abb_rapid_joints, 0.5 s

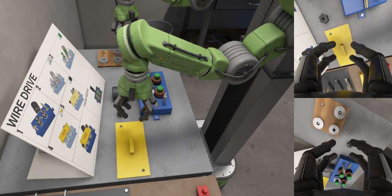R joints -8 -24 74 64 118 150 -78, 454 -142 141, 0 0 -100, -91 -42 0, 30, tips 19 -23 147, 18 23 146, -18 23 146, -18 -23 146. L joints 7 -18 58 76 113 155 88, 454 244 122, 1 1 -100, -95 32 0, 33, tips 18 24 146, 18 -24 146, -18 -25 146, -18 25 146. Torso joints 811. Base. Camera 498 650 635, -13 -66 -74, -99 13 6
T_ROB_R: MoveAbsJ [-8.4,-24.5,74.1,64.1,117.8,150.4,-78.4], vmax, fine, tool0;
T_ROB_R: g_MoveTo 30.0;
T_ROB_R: Set_thumb [18.6,-23.3,146.8];
T_ROB_R: Set_index [18.4,22.7,146.5];
T_ROB_R: Set_middle [-18.4,23.1,146.4];
T_ROB_R: Set_ring [-18.4,-22.8,146.1];
T_ROB_L: MoveAbsJ [6.9,-18.3,58.4,76.0,113.1,155.5,87.7], vmax, fine, tool0;
T_ROB_L: g_MoveTo 32.8;
T_ROB_L: Set_thumb [18.5,24.5,146.4];
T_ROB_L: Set_index [18.4,-24.3,146.4];
T_ROB_L: Set_middle [-18.4,-24.6,146.2];
T_ROB_L: Set_ring [-18.4,24.7,146.2];
Set_torso [811.2];
Set_base [0.0,0.0,0.0];

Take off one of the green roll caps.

T_ROB_R: MoveAbsJ [-8.3,-24.4,74.0,64.2,117.8,150.4,-78.3], vmax, fine, tool0;
T_ROB_R: g_MoveTo 30.3;
T_ROB_R: Set_thumb [18.7,-23.5,146.5];
T_ROB_R: Set_index [18.4,22.5,146.7];
T_ROB_R: Set_middle [-18.4,23.6,146.4];
T_ROB_R: Set_ring [-18.4,-22.9,146.0];
T_ROB_L: MoveAbsJ [-13.5,-24.2,60.1,80.4,111.6,157.8,85.2], vmax, fine, tool0;
T_ROB_L: g_MoveTo 32.7;
T_ROB_L: Set_thumb [18.5,23.9,146.5];
T_ROB_L: Set_index [18.4,-24.2,146.4];
T_ROB_L: Set_middle [-18.4,-25.4,146.1];
T_ROB_L: Set_ring [-18.4,25.0,146.3];
Set_base [0.1,0.1,0.0];
